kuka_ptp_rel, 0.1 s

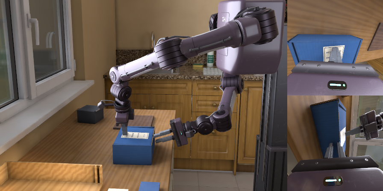R joints -16 11 -61 89 68 -4 -76, 381 -60 72, 94 -13 -31, 31 -4 95, 14. L joints 75 5 -103 58 -55 8 137, 521 -75 100, -5 -34 -94, -13 -93 35, 0. Torso joints 901. Base. Camera 502 1345 588, -4 -97 -23, -100 5 -1

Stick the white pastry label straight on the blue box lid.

L: PTP_REL {A1 -0.11, A2 0.18, A3 0.06, A4 0.43, A5 0.05, A6 -0.29, A7 0.14}
L: GRIP(0.4)
